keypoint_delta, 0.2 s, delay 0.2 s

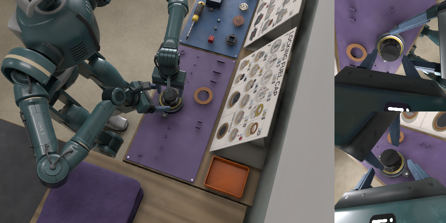R -64 1120 635, 69 64 33, 43 1 -90, 92. L -28 1105 650, 0 100 1, -97 -1 24, 69. Base. Camera 1182, -3 89 46, 100 3 0

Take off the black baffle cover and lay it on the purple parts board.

R500500500 L500506500500500500500500500
